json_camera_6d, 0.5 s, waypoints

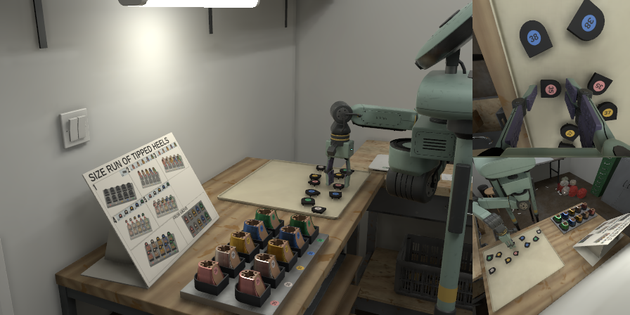R 361 82 1679, 2 96 28, -83 -14 55, 51. Base. Camera 1451, -2 -96 -29
{"arm": {"position": [0.361, 0.082, 1.679], "rotation": [-0.564, 0.247, -0.788, -0.826, -0.142, 0.546], "gripper": 0.051}, "base": [0.000, 0.000, 0.000]}

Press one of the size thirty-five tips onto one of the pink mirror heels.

{"arm": {"position": [0.361, 0.085, 1.680], "rotation": [-0.564, 0.247, -0.788, -0.826, -0.143, 0.546], "gripper": 0.025}, "base": [0.000, 0.000, 0.000]}
